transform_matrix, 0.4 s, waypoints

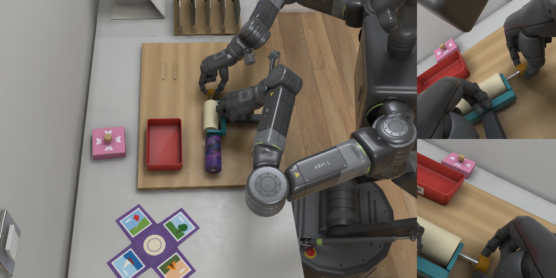R 515 -23 49, 1 25 -97, 99 15 5, 10, tips 16 30 124, 16 65 125, 7 45 63, -10 42 56, -22 41 51. L 429 61 66, 2 -16 -99, -99 -14 0, 51, tips 15 -13 124, 24 -80 125, 6 -79 124, -10 -40 66, -21 -40 59. Camera 426 935 1160, 5 -57 -82, -99 -15 4
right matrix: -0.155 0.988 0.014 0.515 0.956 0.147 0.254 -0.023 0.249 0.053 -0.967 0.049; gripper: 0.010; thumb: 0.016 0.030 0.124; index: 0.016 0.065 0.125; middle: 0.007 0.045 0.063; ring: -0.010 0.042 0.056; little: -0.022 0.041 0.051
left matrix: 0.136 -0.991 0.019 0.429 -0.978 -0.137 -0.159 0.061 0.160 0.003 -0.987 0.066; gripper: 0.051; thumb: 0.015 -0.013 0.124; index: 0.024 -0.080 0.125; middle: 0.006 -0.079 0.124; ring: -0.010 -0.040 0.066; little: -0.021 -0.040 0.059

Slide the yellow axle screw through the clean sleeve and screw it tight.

right matrix: -0.154 0.988 0.015 0.513 0.956 0.145 0.256 -0.004 0.251 0.053 -0.967 0.050; gripper: 0.000; thumb: 0.017 0.047 0.119; index: 0.019 0.046 0.119; little: -0.021 0.041 0.052
left matrix: 0.139 -0.990 -0.028 0.427 -0.977 -0.133 -0.164 0.061 0.159 0.050 -0.986 0.050; gripper: 0.060; middle: 0.006 -0.097 0.128; little: -0.022 -0.040 0.058
